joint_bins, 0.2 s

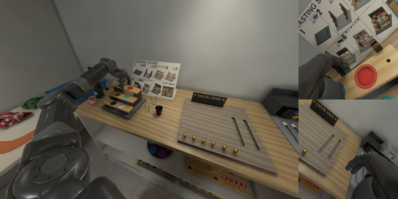R joints 124 82 -95 127 88 -72 32, 400 -300 234, 9 2 -100, 96 26 9, 72, tips 15 3 125, 24 90 126, 6 90 125, -10 40 66, -21 39 59. L joints 72 77 -53 73 76 -67 2, 503 611 144, 0 7 -100, -99 -17 -1, 53, tips 15 -13 124, 23 -81 126, 6 -81 125, -10 -43 56, -22 -42 51. Torso joints 286. Base. Head 37 34. Camera 84 55 512, 63 50 -59, 60 -80 -3

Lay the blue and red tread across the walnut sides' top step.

128 128 128 128 128 128 128 191 128 128 128 128 128 128 128 128 128 128 128 128 128 128 128 127 127 129 124 134 129 126 101 128 128 128 128 128 128 128 128 128 128 128 128 128 128 128 128 128 128 128 128 128
